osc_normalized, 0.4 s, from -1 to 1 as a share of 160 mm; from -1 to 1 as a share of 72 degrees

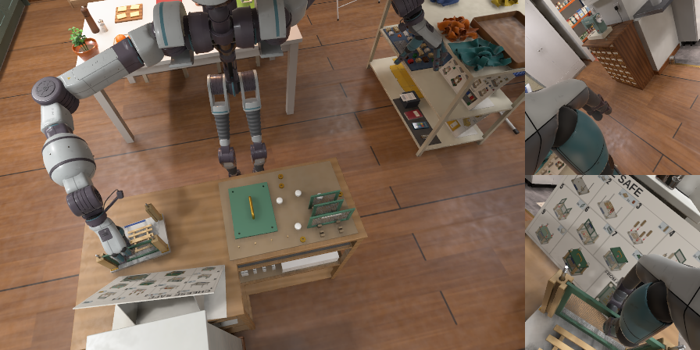R 770 -441 129, -3 2 -100, 95 30 -2, 3, tips 21 46 153, 29 70 153, 6 69 152. L 267 739 409, 0 1 -100, -38 -92 -1, 119, tips 22 14 152, 30 -130 154, 6 -130 154. Base. Camera 1173 58 1210, -52 3 -86, 12 99 -4

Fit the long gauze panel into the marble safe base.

[-0.004, 0.009, 0.239, 0.000, 0.000, 0.000, 0.90, -0.001, -0.017, 0.003, 0.000, 0.012, 0.003, 0.000, 0.014, 0.004, 0.000, 0.000, 0.000, 0.000, 0.000, 0.000, -1.00, 0.000, 0.000, 0.000, 0.000, 0.000, 0.000, 0.000, 0.000, 0.000, 0.000, 0.000, 0.000]
